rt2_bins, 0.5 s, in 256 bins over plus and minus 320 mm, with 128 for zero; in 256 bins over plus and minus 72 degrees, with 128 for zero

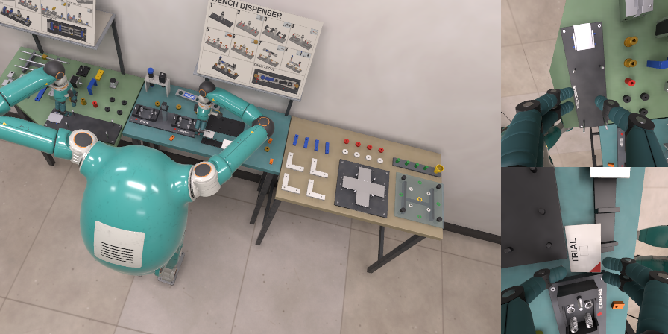R 454 -128 827, -22 1 -98, -98 2 22, 48, tips 0 -33 135, 12 32 135, -12 32 136. L 314 406 948, 1 0 -100, 98 -18 1, 30, tips 0 24 146, 12 -23 146, -12 -23 146. Base. Camera -600 -367 2462, 49 -1 -87, 21 -97 13

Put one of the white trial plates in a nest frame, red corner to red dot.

0 126 128 124 128 130 129 144 128 128 128 128 128 128 128 128 128 128 128 128 128 128 128 195 128 128 128 128 128 128 128 128 128 128 128 128
